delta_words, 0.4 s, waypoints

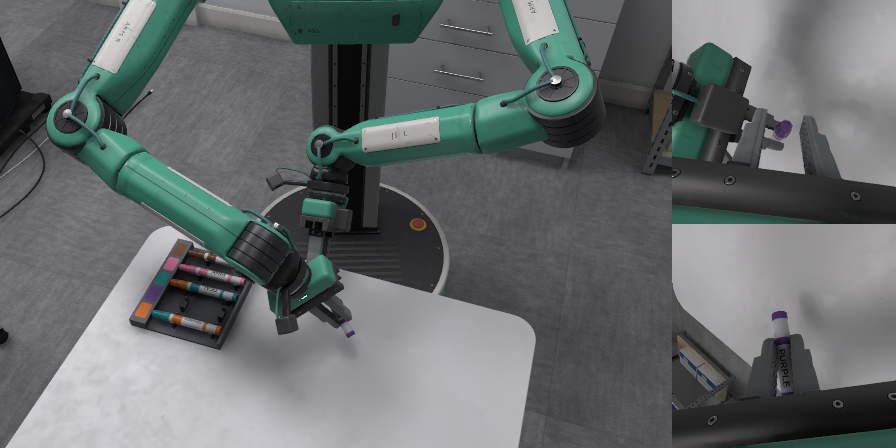R 9 949 647, 56 83 3, -80 56 -21, 13. L -31 914 709, -14 67 -73, 23 74 63, 32. Base. Camera 1026, 0 74 67, 100 0 0

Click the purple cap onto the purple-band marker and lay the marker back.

R left 3 away 1 tipnear 2 ccw 2 close 13 L left 15 up 15 away 31 cw 1 B500500500
